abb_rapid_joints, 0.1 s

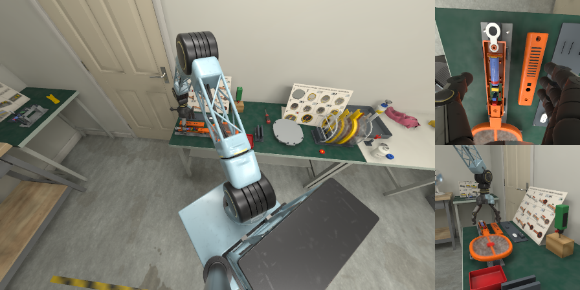R joints 10 51 6 91 -6 38 38, 785 -75 75, -1 2 -100, 77 -64 -2, 132, tips 0 -81 176, 30 77 178, 0 75 178, -30 77 178. Torso joints 572. Camera 0 163 912, 47 -31 -82, -55 -83 0
MoveAbsJ [10.0,51.4,5.5,91.1,-5.7,38.4,37.7], vmax, fine, tool0;
g_MoveTo 132.4;
Set_thumb [0.0,-80.6,176.2];
Set_index [30.3,77.1,178.1];
Set_middle [0.0,75.2,178.1];
Set_ring [-30.3,77.4,177.9];
Set_torso [572.2];

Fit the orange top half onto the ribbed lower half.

MoveAbsJ [11.7,52.1,6.5,88.5,-7.3,40.3,37.5], vmax, fine, tool0;
g_MoveTo 117.1;
Set_thumb [0.0,-73.6,176.2];
Set_index [30.3,67.1,178.1];
Set_middle [0.0,65.2,178.1];
Set_ring [-30.3,67.4,177.9];
